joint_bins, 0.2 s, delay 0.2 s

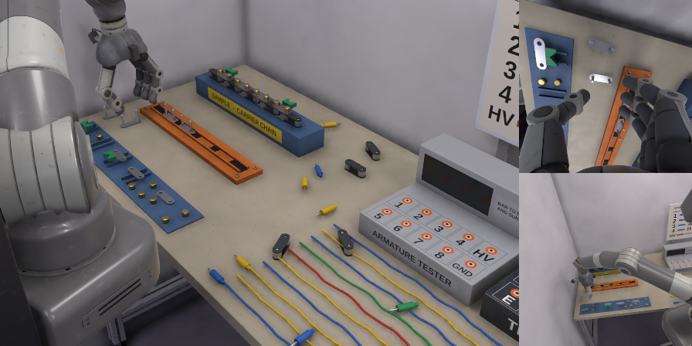R joints -54 58 -21 65 -1 66 22, 599 474 873, 9 -1 -100, 99 -10 9, 54, tips 0 -40 176, 30 37 178, 0 37 178, -30 37 178. Torso joints 749. Camera -289 -621 1557, 65 52 -55, 61 -79 -3

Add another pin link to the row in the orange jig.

127 131 127 125 128 130 133 90 128 128 128 128 128 128 128 128 128 128 128 128 128
